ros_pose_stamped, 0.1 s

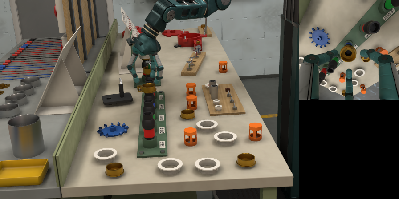R 533 315 166, 0 0 -100, -98 -17 0, 66, tips 0 -42 152, 36 21 152, -36 21 152. Base. Camera 548 1869 668, -1 -94 -35, -100 3 -7
pose: {position: {x: 0.5333, y: 0.3152, z: 0.1662}, orientation: {x: -0.766, y: 0.642, z: 0.000, w: 0.003}}
gripper: {position: 0.0664}
thumb: {thumb_x: 0.0000, thumb_y: -0.0416, thumb_z: 0.1525}
index: {index_x: 0.0361, index_y: 0.0208, index_z: 0.1521}
middle: {middle_x: -0.0357, middle_y: 0.0206, middle_z: 0.1521}
base: {forward: 0.0000, left: 0.0000, turn_left: 0.000}

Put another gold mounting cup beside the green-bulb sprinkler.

pose: {position: {x: 0.5080, y: 0.3153, z: 0.1882}, orientation: {x: -0.729, y: 0.684, z: 0.001, w: 0.001}}
thumb: {thumb_x: 0.0000, thumb_y: -0.0414, thumb_z: 0.1525}
index: {index_x: 0.0367, index_y: 0.0211, index_z: 0.1520}
middle: {middle_x: -0.0353, middle_y: 0.0206, middle_z: 0.1521}
base: {forward: -0.0001, left: 0.0000, turn_left: 0.000}
